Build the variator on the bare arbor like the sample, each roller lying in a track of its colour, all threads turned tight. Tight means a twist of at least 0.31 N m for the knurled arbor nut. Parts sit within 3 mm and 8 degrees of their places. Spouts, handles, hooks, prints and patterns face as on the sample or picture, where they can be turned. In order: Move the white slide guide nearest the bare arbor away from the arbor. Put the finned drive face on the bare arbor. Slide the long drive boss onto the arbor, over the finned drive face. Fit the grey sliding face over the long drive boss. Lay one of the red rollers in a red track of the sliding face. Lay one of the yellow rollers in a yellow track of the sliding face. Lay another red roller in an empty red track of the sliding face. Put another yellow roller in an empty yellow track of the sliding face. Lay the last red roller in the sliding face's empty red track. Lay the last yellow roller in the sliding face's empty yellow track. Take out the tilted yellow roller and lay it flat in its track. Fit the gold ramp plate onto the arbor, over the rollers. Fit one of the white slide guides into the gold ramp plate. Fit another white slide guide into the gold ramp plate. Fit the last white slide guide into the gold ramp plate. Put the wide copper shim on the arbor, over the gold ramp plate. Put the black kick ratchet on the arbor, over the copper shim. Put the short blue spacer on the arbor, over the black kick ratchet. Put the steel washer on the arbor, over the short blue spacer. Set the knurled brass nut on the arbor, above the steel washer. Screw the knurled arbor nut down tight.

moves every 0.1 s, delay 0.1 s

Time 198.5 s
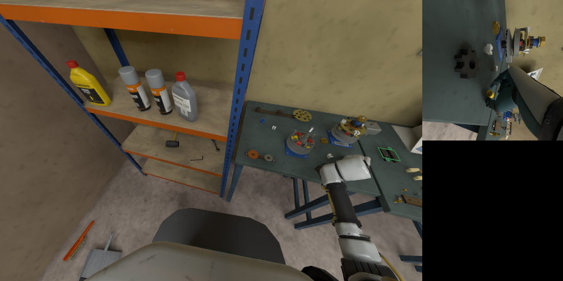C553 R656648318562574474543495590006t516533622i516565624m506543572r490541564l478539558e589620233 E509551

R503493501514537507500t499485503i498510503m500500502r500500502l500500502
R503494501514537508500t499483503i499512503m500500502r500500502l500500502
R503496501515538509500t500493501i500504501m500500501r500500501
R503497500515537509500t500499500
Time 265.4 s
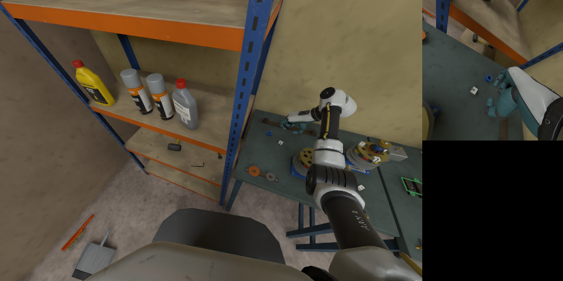C553 R593635367501600500417500556016t517525607i517569608m506543574r490540566l479539559e578598287 E509551

B499532481
B499515490
hold
hold
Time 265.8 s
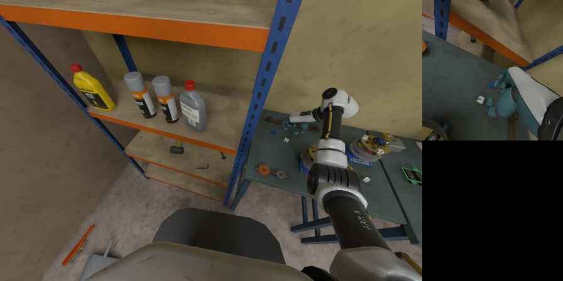C553 R595635366501600500417500556016t517525607i517569608m506543574r490540566l479539559e581597287 E509551

hold
hold
hold
hold
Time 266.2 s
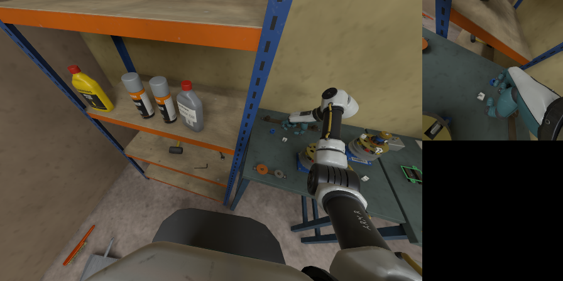C553 R593635367500600500417500556016t517525607i517569608m506543574r490540566l479539559e577598287 E509551

hold
hold
hold
hold
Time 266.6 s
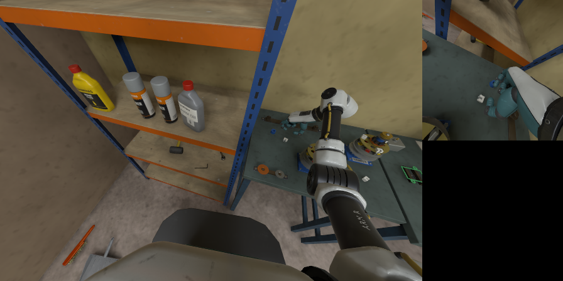C553 R593635367500600500417500556016t517525607i517569608m506543574r490540566l479539559e578598287 E509551

hold
R499499499
R500502499
R502512499
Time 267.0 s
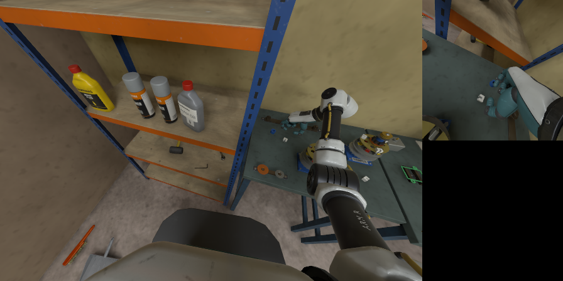C553 R593635367500600500417500556016t517525607i517569608m506543574r490540566l479539559e578598287 E509551

R502522499
R501524499
R500518499
R499508498
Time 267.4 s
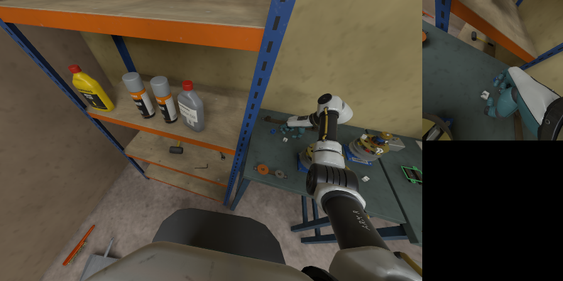C553 R594643367500600500417500556016t517525607i517569608m506543574r490540566l479539559e577598287 E509551

R499502498
hold
R499498499500501500500
hold
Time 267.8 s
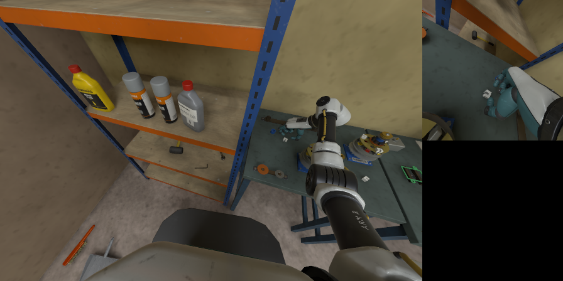C553 R595645366500600500417500556016t517525607i517569608m506543574r490540566l479539559e577598287 E509551

hold
hold
R499504499
R499511499
R499515499
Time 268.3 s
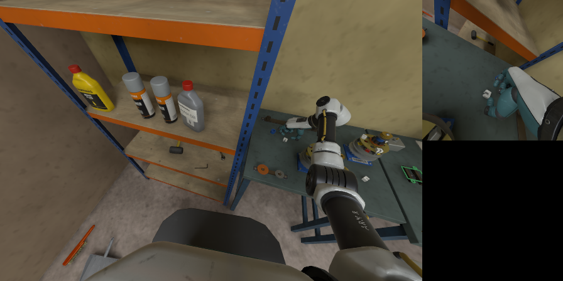C553 R595646367500600500418500557016t517525607i517569608m506543574r490540566l479539559e577598287 E509551

R499514499
R498508499
R498503499
hold
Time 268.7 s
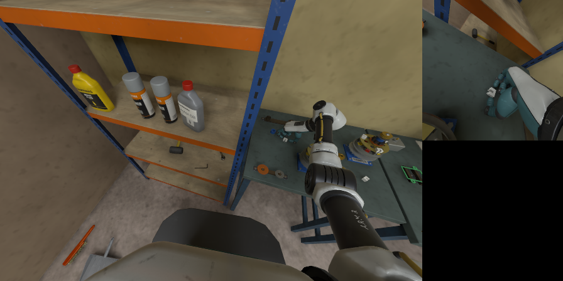C553 R595651367500600500418500557016t517525607i517569608m506543574r490540566l479539559e576598287 E509551

R499498498
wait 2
Rt500505500i500495500
hold
Ri500495500
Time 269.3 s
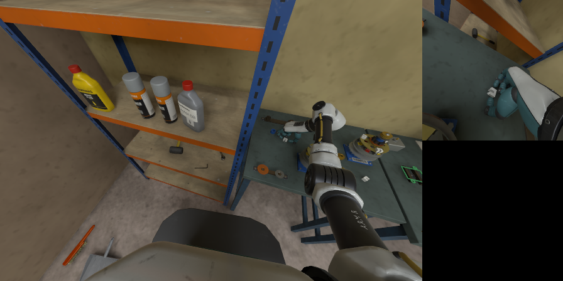C553 R595652366500600500418500557015t517525607i517568608m506543574r490540566l479539559e576598287 E509551

Ri501495500
Rt500501500i500495500
Rt500497500i501495500
Rt500499499i500499499
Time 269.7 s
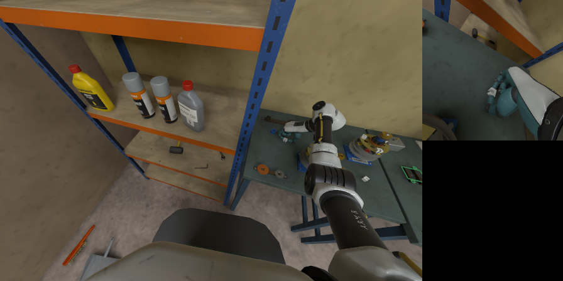C553 R595652366500600500418500557008t517530607i518562608m506543574r490540566l479539559e576598287 E509551

Rt501503498i501498498m500500499r500500499l500500499
Rt501507497i501496497m500500497r500500497l500500497
Rt501507498i501495498
R499494499t500506498i501493497m500500497r500500497
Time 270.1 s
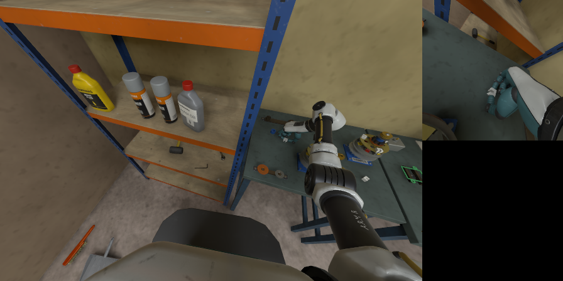C553 R595652366500600500418500557007t518530606i518561607m506543573r490540565l479539558e576598287 E509551

R498488499500501500500t500506498m500500497r500500497l501501498
R493483498500505500500i501492497m500500497l501501498
R484485495499512500500m500500497r500500497l501501498
R477492492499517500500m500500497r500500497l500500498
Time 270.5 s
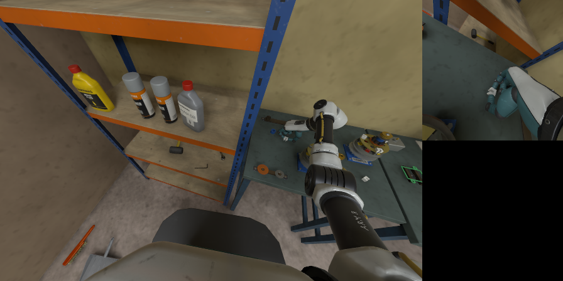C553 R594649366500600500419500558006t518531606i518561608m506543569r490540561l479540555e576600286 E509551

R478503491500516500500
R484511493501512500500t500506497m500500497r500501497l500500498
R492512496
R497509498
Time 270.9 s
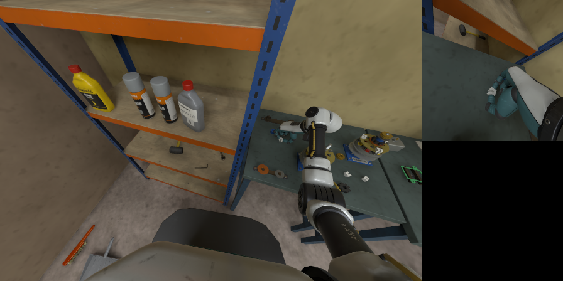C553 R587649364500600500431500573006t518531607i518561608m506543566r490540558l479540553e573611277 E509551

R499504499m500501498r499501499l500501499
R499500499500500500500
hold
Rm500501499r500502499l500501499
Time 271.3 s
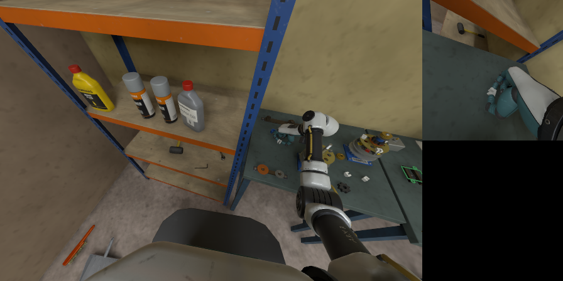C553 R586652364500600500433500574006t518531607i518561608m506544563r490542556l478541552e572612276 E509551

Rt500505498i501493497r500501499
Rt500502499i500497499r500501500
R499498500499500501500t500499500i500501500m500499501r500499501l500499501
Rt500496501i500503500
Rt500494501i500505500r500499500
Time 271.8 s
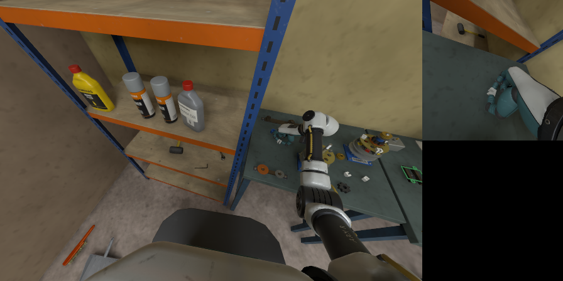C553 R586651364499600499433500574008t518531607i518562609m506545563r490542556l478541551e573612276 E509551

R499499499t499492500i499508499m500499504r500500503l501499503
Rt499497499i499506499m500500506r500499504
Ri499503499m500500506
Rm500500506r500499506l501498503
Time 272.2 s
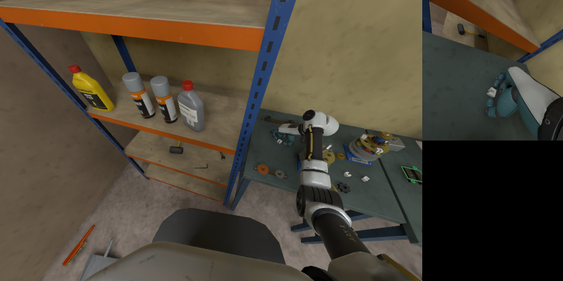C553 R586652364499600499433500574018t517524607i517569608m506544568r490541560l478540554e573612277 E509551

Rm500500505l501498503
R499495499r500500505
R499488499m500500502r500500502l500500502
R498480498501500498500
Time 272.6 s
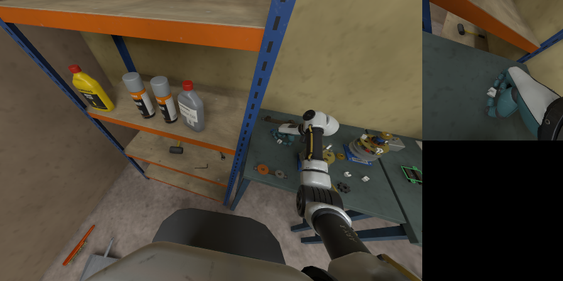C553 R586651364499600499433500574017t517525606i517570608m506544574r490540565l479538557e573612277 E509551

R497473497505500494500
R494474495509500489500l500500501
R491480493515500483500
R490491492518500480500l500501501
